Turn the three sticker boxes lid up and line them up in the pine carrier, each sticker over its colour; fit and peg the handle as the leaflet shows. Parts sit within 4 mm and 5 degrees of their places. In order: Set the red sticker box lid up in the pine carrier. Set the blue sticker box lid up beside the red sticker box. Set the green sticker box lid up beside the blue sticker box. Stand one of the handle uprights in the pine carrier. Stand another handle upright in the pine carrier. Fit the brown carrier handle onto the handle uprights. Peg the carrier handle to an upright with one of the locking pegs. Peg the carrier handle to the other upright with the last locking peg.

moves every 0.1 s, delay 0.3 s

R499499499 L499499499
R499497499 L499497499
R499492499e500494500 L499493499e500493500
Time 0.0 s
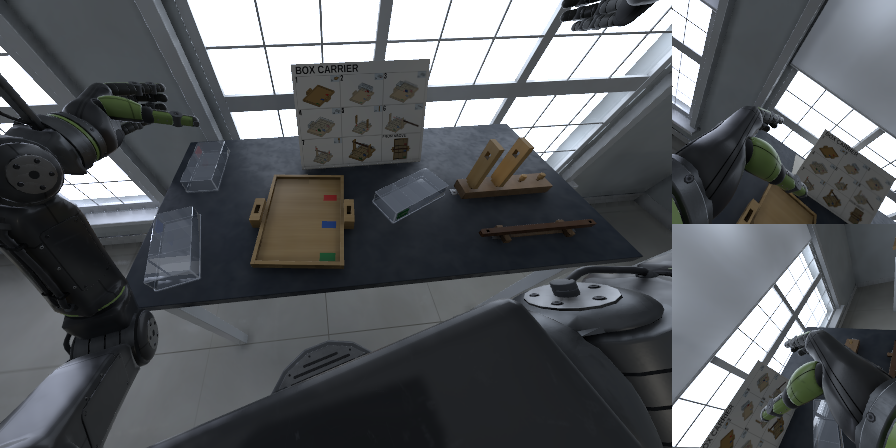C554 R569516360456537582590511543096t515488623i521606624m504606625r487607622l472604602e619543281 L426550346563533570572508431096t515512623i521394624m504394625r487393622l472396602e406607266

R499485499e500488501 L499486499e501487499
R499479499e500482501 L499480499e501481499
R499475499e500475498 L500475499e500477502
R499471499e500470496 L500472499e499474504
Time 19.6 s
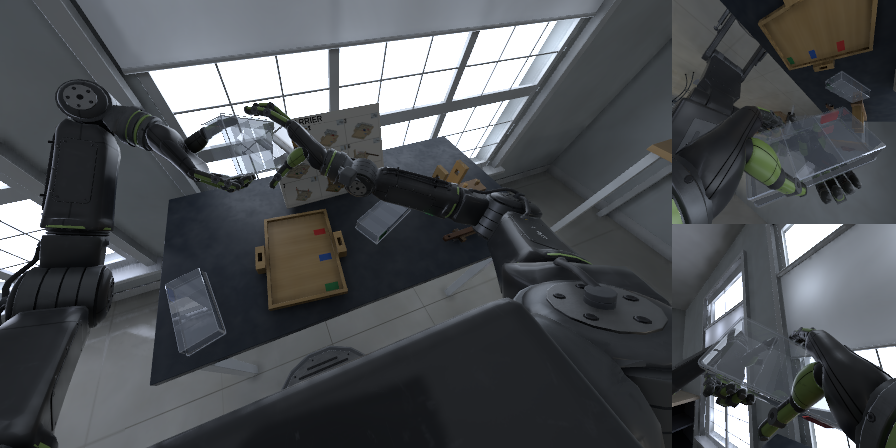C554 R456574350403520491478422558096t515472614i521619616m504620618r488620613l471618591e578591317 L448571343595497530480421558091t515511623i520406625m504405626r487406622l472394601e399585276

R500499498i500499500m500494503r500496503 L500498499501500499500t497472503i500524500m501513499l499500500
Rm500494503r500495503 L501498499
Rm500495502r500495503l500501499
Rm500495501r500495503
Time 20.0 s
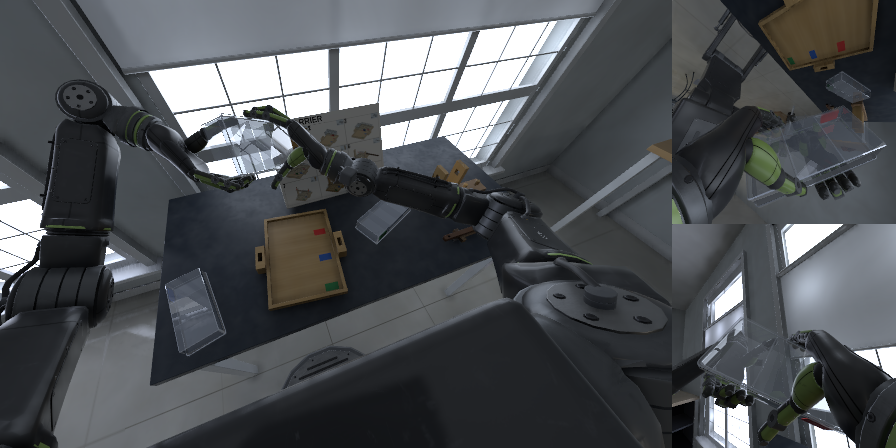C554 R456574351403520491478422558096t515468611i521613620m504612622r488615617l471615594e578591317 L448572343595497530480421558091t515511623i520405625m504405626r487406622l472395602e398585276

Rm500495500r499500500
Rm500495500r500501499
Rm500495500
Rt500501500m500499500r500499500l500499501
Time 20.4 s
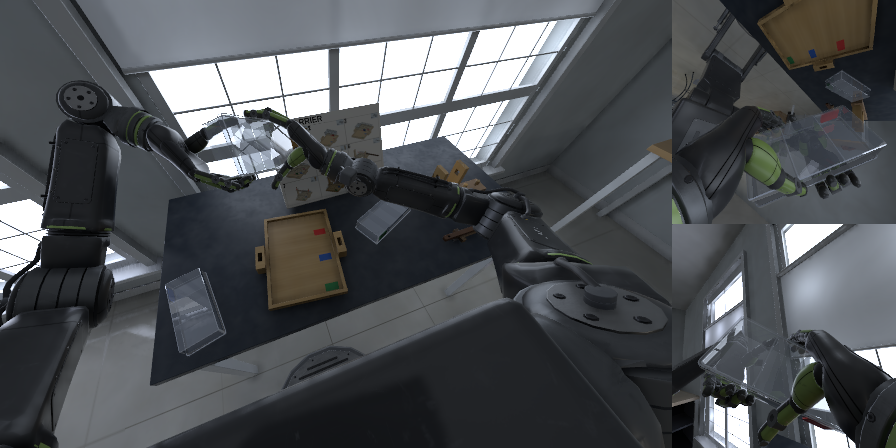C554 R456574350403520491478422558096t515468611i521613620m504605625r488610621l472616593e578591317 L448572343595497530479421558091t516511623i520405625m504406626r487406622l471395602e399585276

Rt500505503i500497501m500498500
Rt500510507i500493503m500496501r500498501 Lt496473503r501506500
Rt500513507i500491503m500494501
Rt501510505r500498501l500499501
Rt500512504i500490504m500491500r500498501
Rt500510503i500491504m500491500
Rt500509503i500490505m500490500r500498501l500499501
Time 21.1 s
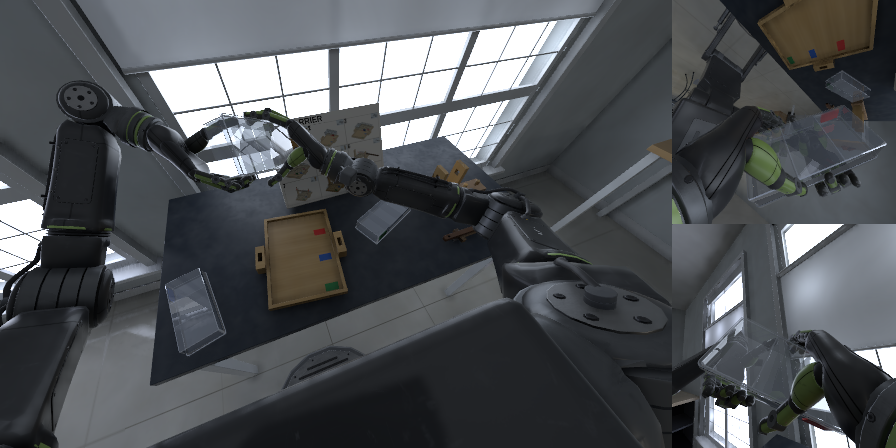C554 R456574351403520491478422558096t515478617i521609621m504601625r487609620l472615594e578591317 L448572343595497530479421558091t516511623i520405625m504405626r488406622l471395602e399585276

Ri500488505m500490500
Ri500485505r500497501
Rt499505501i500486505l500499501
Rm501492500 Lt495473503i500525500l501499499
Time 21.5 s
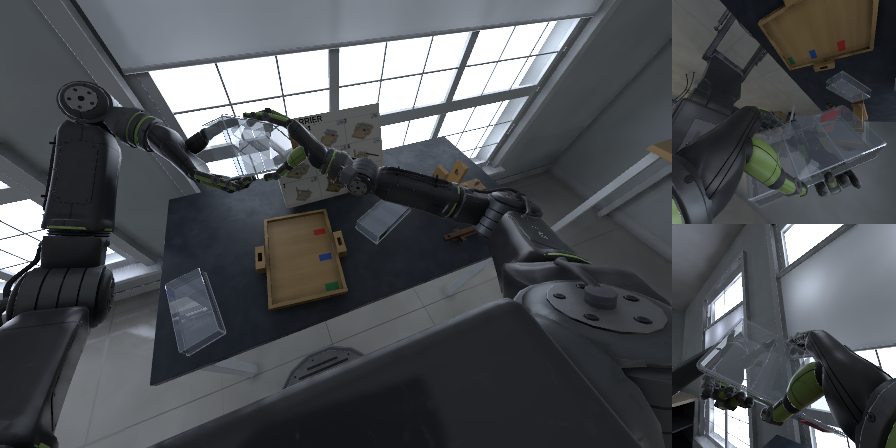C554 R457573351402520491478422558096t516488621i521609622m504599625r487607621l472614595e578590317 L448572343596497529480421558091t516511623i520405625m504405626r488406622l471395602e399585276

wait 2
Lt497486502i500512501m500506500r500503500
Lt500499500i499500500m499500500r499500500l499500500
Lt500502500i500498500m500498500r500498500l499498499
L501497499500500500500t499505499i500497500m500497500r500496500l499496497
Ri500484505m500492500r500499500l500499501 Lt499507498i501495500m501489499r501489500l499489491
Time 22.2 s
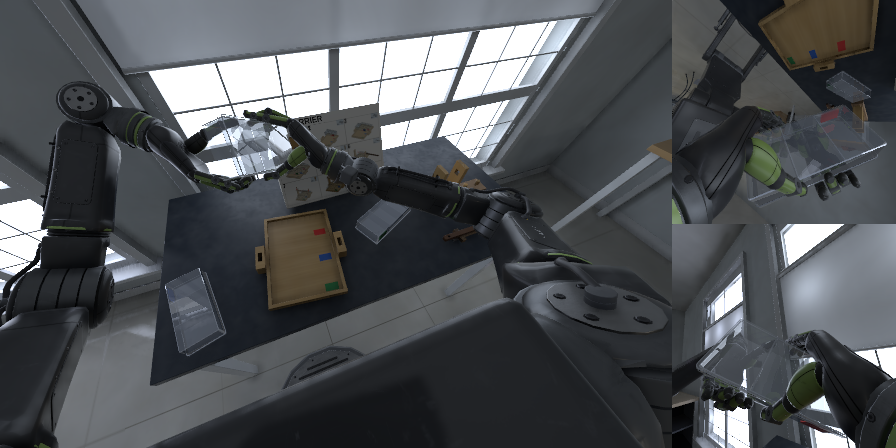C554 R457573351402520491479422558096t516488621i521611622m504598626r487604622l472613596e579590317 L448572343595497530479421558091t516511623i521405625m504405626r488406622l473395601e398585276

Ri500486504 Lt499505498i501493499m501489499r501488499l500489491
Lt499500500i501492498r500492499
R500499498500500500500 Lt500497501m500498499r500498499l500498498
Rr500499500l500493505 Lt500496502m500501500l500504503
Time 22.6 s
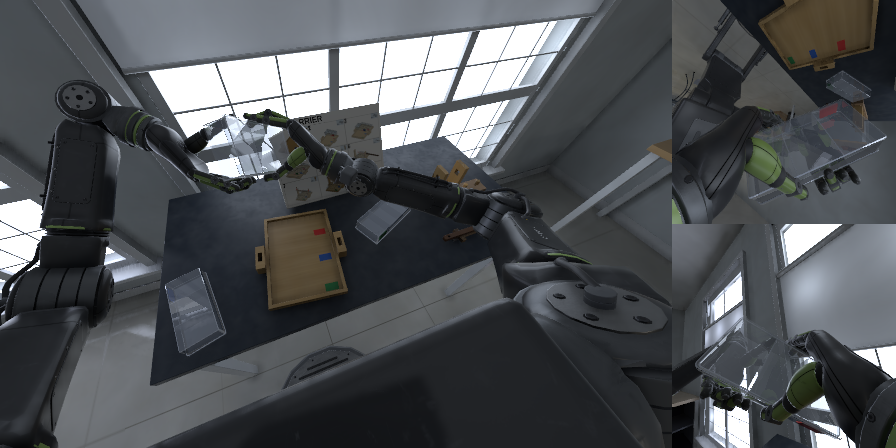C554 R456574351403520491478422559096t516488621i521609623m504597626r487604622l472613596e578591317 L448571343596497529479421558096t516516622i520398624m504399626r488399622l472391599e398585276

Ll500507506
Li500502500l499506504
Li500503501
Ll499503501
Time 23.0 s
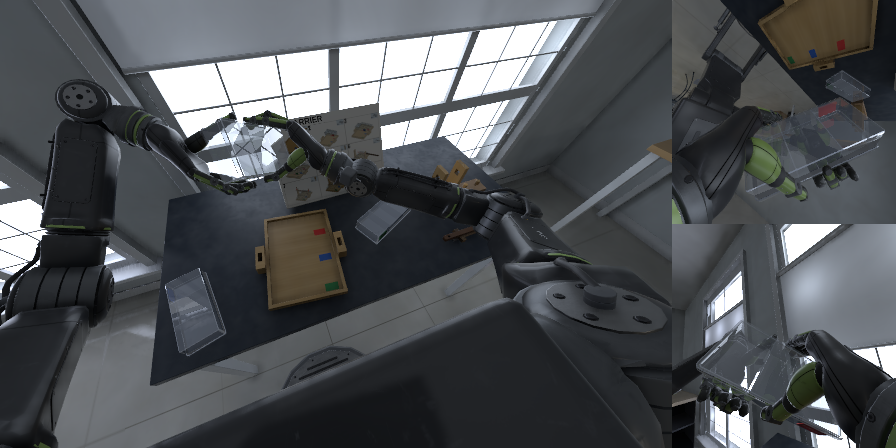C554 R456574350403520490478422559096t516488621i521604624m504596626r487603622l472610598e578591317 L448571343596497529479421558096t515515622i521389622m504391624r488392621l473387596e399585276

R503496498 L496501499l499501501
R510494497 L489504500l499502502e492493497
R513498498499502497500 L480507500501501501500l500500501e485487494
R509508500497504493500t498508502i500490503m501488499r500499500l500499501 L473508499503502502500e482483494
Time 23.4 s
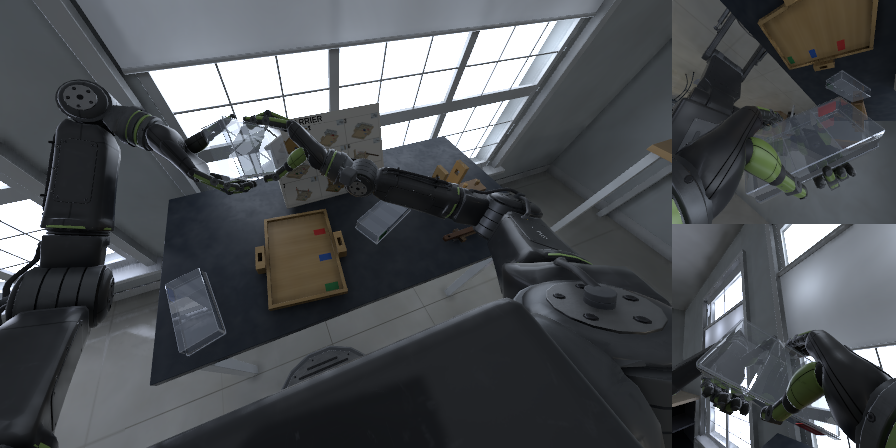C554 R456574350403520491478422559096t516488621i521604624m504596626r488602622l472605602e578591317 L448571343596497529479421558096t515514622i521392623m504392625r488392621l472393600e399585276

R504517501496505490500t498510502 L470507497505504505500e482479494
R500523503495506488500e482547474 L471504494507506508500e484475495
R499528505494507486500 L472501492509508510500e485473495
R499530507493508485500t499510502r500499500l500499501 L472500491510509511500e486472495
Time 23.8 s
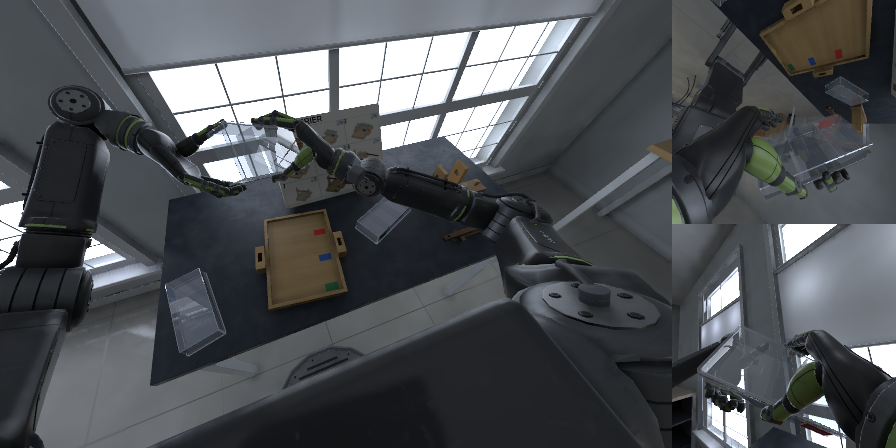C554 R461575351403525493476425561096t515488621i521603625m504596626r488602622l472605602e582593313 L441574343596498528481420557096t515514622i521392623m504392625r488392621l472394601e393580274

R499530506493509485500 L471499490510509512500e487473494
R499530506493509485500 L472499490511509512500e488475493
R499530506493508485500t500510502i498491503r500499500l499500500 L472499490511509512500e489476492
R499530506494508485500 L472499490511509512500e489476490
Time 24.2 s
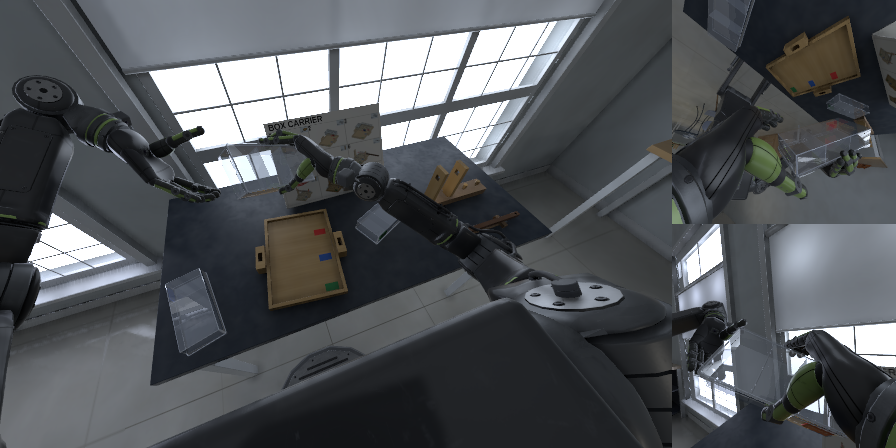C554 R461588353410544499468436570096t515488622i522603625m504595626r488601622l472604602e574610303 L428576340598508517499412547096t515514622i521392623m504392625r488392621l472394601e386570271

R498529506494508485500 L472500490511509512500e489476490
R498529506493508485500 L473500490511510512500e491481490
R498530506493508485500 L474499490510510511500
R498530506494508485500 L474498490510509511500
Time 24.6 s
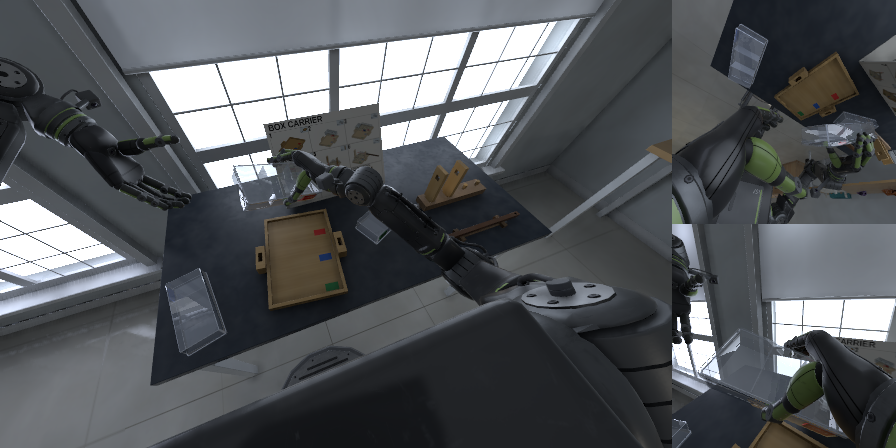C554 R461603357422563504465452580096t516488622i521604625m503596626r488600622l472604602e567616299 L416577336597523507520407531096t515514622i521392623m504392625r488392621l472394601e380559267

R498531507494508484500 L474500490511509512500
R497530507493508484500t498509502r500499500 L474499490511509512500
R498529506493508485500 L474499490511509512500
R498529506494507486500 L474499490511509512500
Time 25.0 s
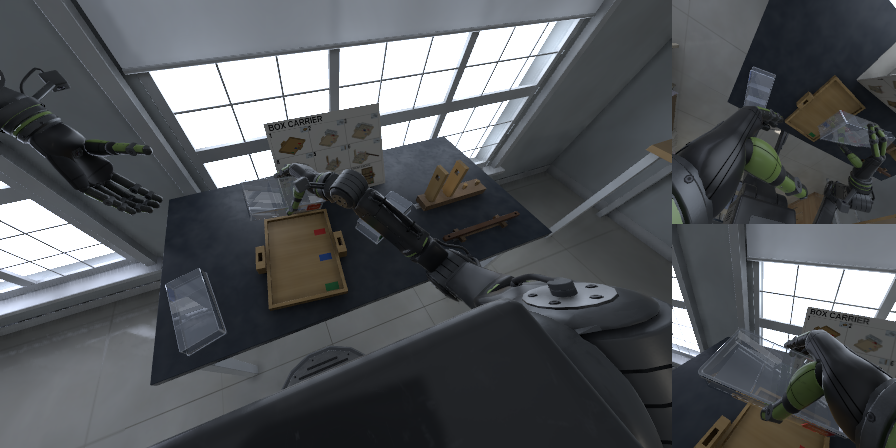C554 R460617360439579505467468589096t516489622i521604625m503596626r488600622l471604602e559618300 L404578332592539498539409512096t515514622i521392623m504392625r488392621l472394601e377553262

R498530506495506487500 L474499489511510512500
R499532505495506488500 L475499489511510511500
R500531504496505491500t497510501i499491502r500499500l501499500e488496505 L477499491510508510500
R500528502498503495500e495498503 L482499492508506509500
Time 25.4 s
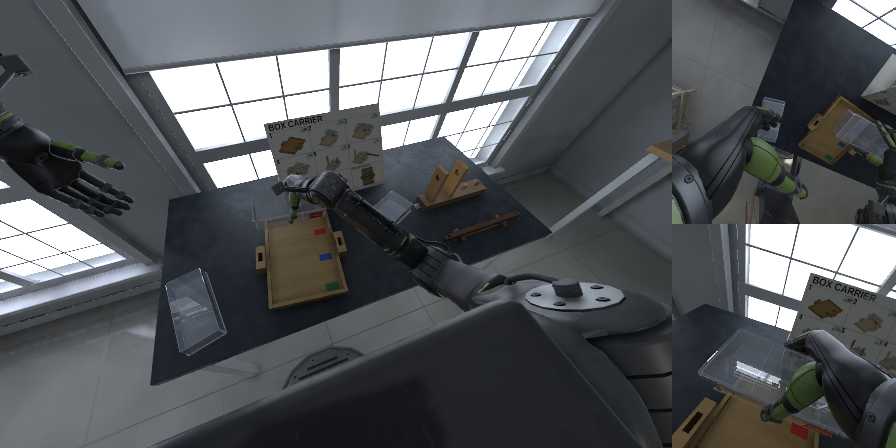C554 R460631363458591502472485595096t516488622i521604625m503596626r488599622l471604602e550618302 L391579328583556494555417491096t515514622i521392623m504392625r488392621l472394601e373552255

R502520501499502498500 L489499494505504506500
R502510499t497508501r500499500l499501500 L496499497502502503500
hold
hold
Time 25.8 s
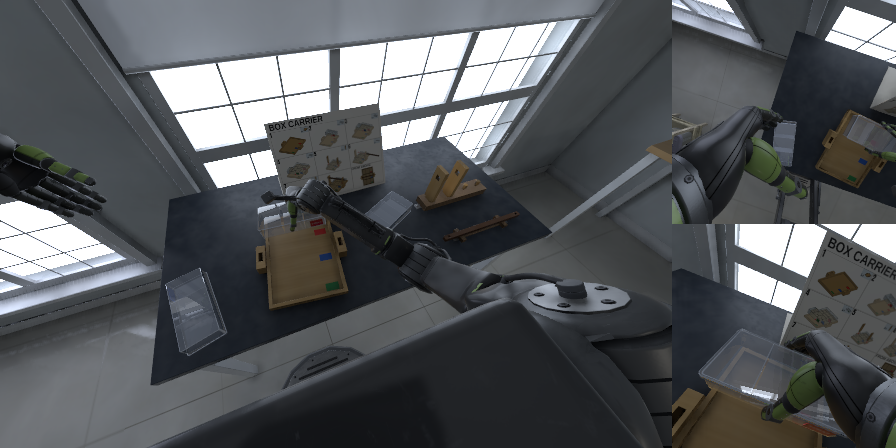C554 R460645366471596499478494597096t516489622i521604625m503596626r488599622l472604602e545617303 L381580324572569493565429472096t515514622i521392623m504392625r488392621l472394601e369551247

Rt498508501i499492502r500499500l500496502
hold
hold
Rm502488500r500499500l499500500
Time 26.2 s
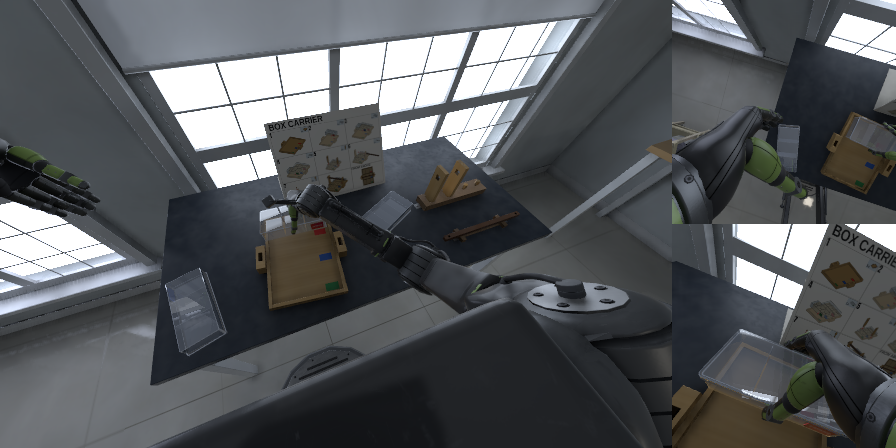C554 R460648365472596499478495598096t515489622i521604625m503596626r488598622l472605602e544617303 L379580324571571493566431469096t515514622i521392623m504392625r488392621l472394601e369551246

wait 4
R503498501 L503498500
hold
hold
hold
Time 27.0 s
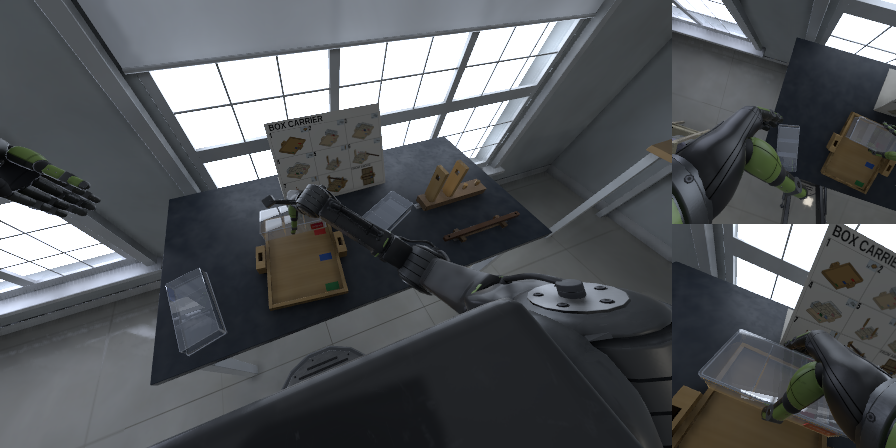C554 R460648365472596499478495598096t515489622i521604625m504596626r488598622l472604602e544617303 L379580324571570493566431470096t515514622i521392623m504392625r488392621l472394601e369551246

R504502500502500504500
R507506501503500508500
R509509501503500510500t498507501r500498500l500499501
R508509501503500509500
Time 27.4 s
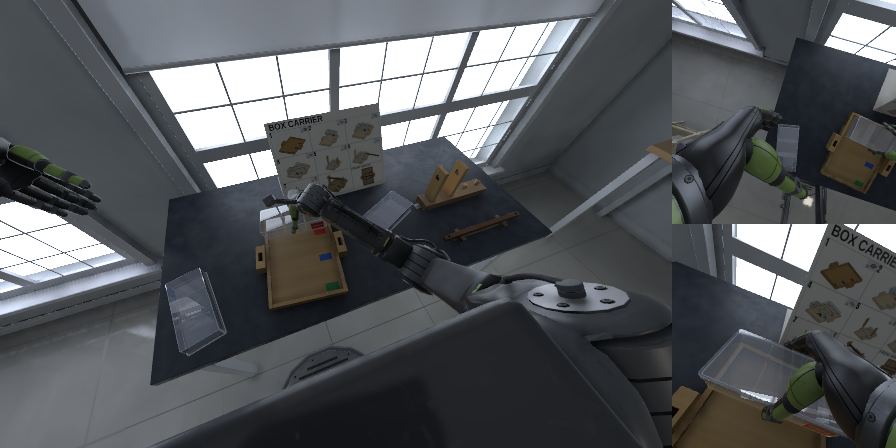C554 R460648366472596499478495598096t515489622i521604625m504596626r488598622l472604602e545617303 L379580324571570493566431470096t515514622i521392623m504392625r488392621l472394601e369551246

R505509501502500506500 L502499499
R502508500t497507501r500498500l500496502
R502506500l500495503
R503505500l500497502
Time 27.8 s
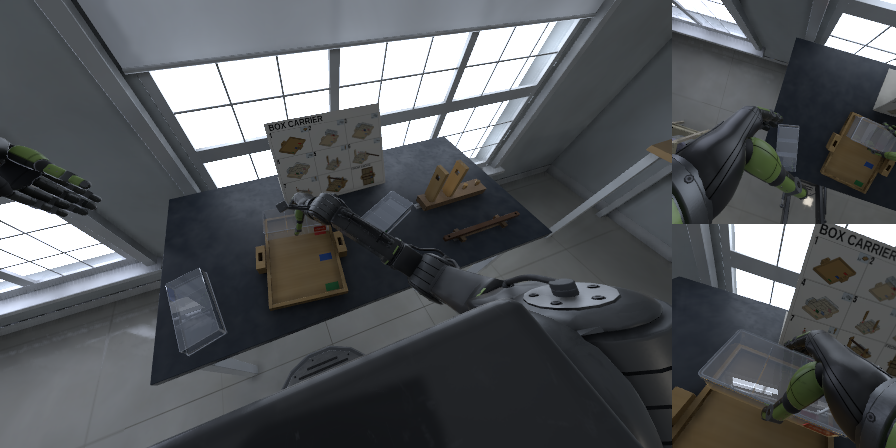C554 R462651367460592503479488597096t516489622i521604625m504596626r488597622l472605602e550620298 L379579324571570493566431470096t515514622i521392623m504392625r488392621l472394601e369551246

R503504500501500499500
R501504500501500497500r500498501l500496502
R499504501501500497500
R499504501500500497500m501489499l500495503
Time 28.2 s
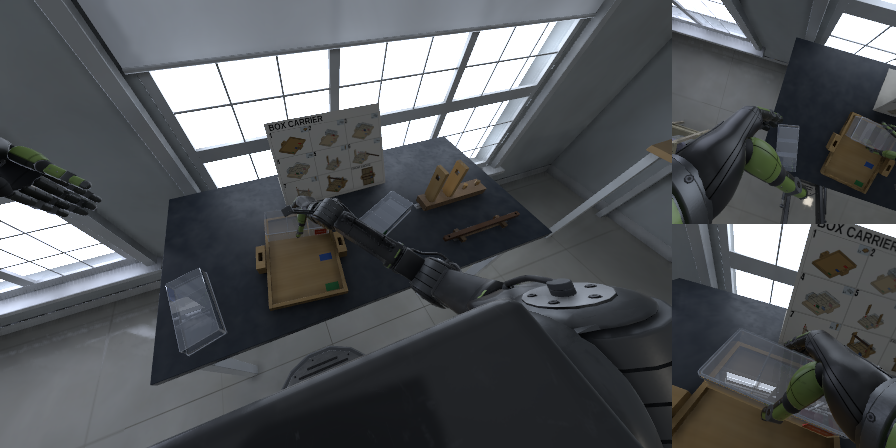C554 R463655367458591504479487597096t516488622i521604625m504595626r488597622l472603603e551621297 L379580324571570493566431470096t515514622i521392623m504392625r488392621l472394601e369551246

hold
R502501500500500500500t495508501m501490499r500501500
R502500500
Rt494508501l499497502
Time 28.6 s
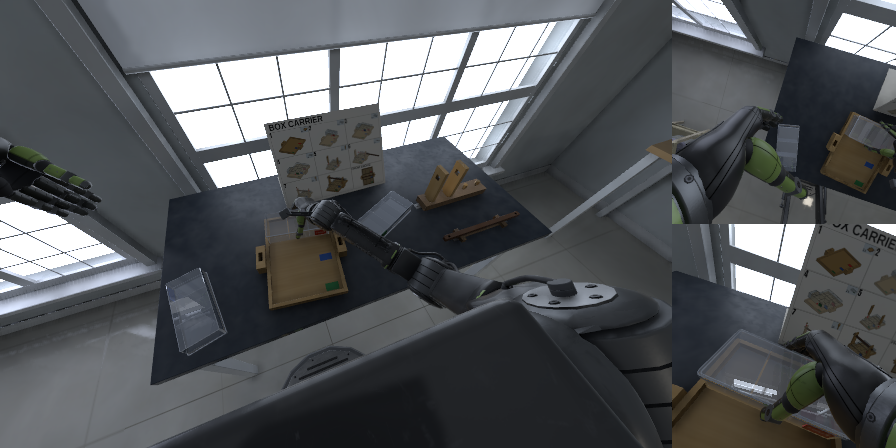C554 R462657368462592505479486597096t517488622i521603625m504594627r488596622l473602604e549621298 L379580324571570493566431470096t515514622i521392623m504392625r488392621l472394601e369551247

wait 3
Rt497504501i500497501m501495500l500498501
Rt501500500i500501500m500499500l500501500
Rt500498499i500503499m500502500r500502500l500502499
Rt499496498i500505498m500504500r500505500l499503498
Rt498496498m500504500r500505500
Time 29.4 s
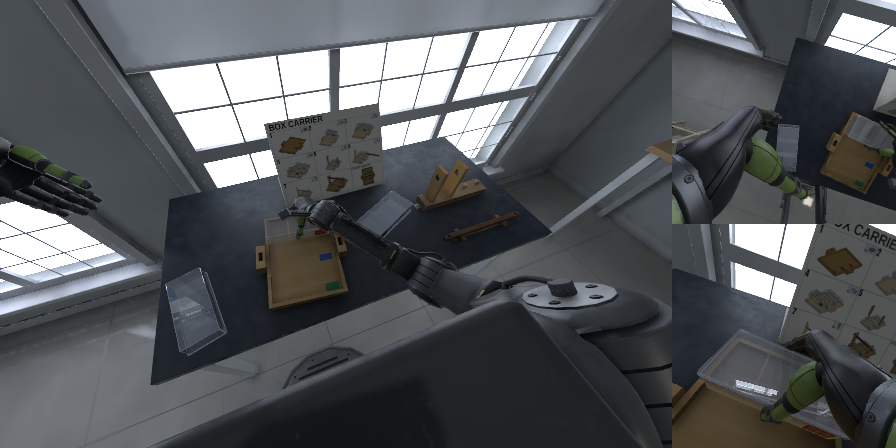C554 R462657368462593505478486597096t517487621i521603625m504595627r487597623l473602603e549621298 L379580324571570493566431470096t515514622i521392623m504392625r488392621l472394601e369551247

Rt498498499
Rt500499499l500502499
Rt500502500
Rt501505502l499503498
